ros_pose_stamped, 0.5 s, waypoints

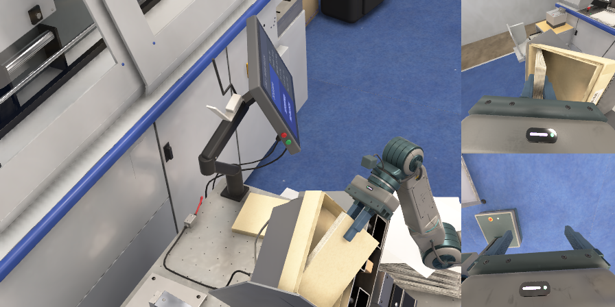R 353 -530 991, 0 0 -100, 0 -100 0, 110. L 558 711 1257, 29 81 -50, 88 -43 -18, 16. Camera 145 1708 2443, 43 -62 -66, -87 -49 -10
right_pose: {position: {x: 0.3527, y: -0.5296, z: 0.9907}, orientation: {x: -1.000, y: 0.000, z: 0.001, w: 0.000}}
right_gripper: {position: 0.1100}
left_pose: {position: {x: 0.5582, y: 0.7105, z: 1.2573}, orientation: {x: -0.758, y: -0.419, z: -0.376, w: 0.329}}
left_gripper: {position: 0.0159}

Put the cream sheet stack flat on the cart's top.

right_pose: {position: {x: 0.3528, y: -0.5296, z: 0.9920}, orientation: {x: -1.000, y: 0.000, z: 0.001, w: 0.000}}
left_pose: {position: {x: 0.5384, y: 0.6848, z: 1.2885}, orientation: {x: -0.727, y: -0.448, z: -0.341, w: 0.393}}
left_gripper: {position: 0.0000}
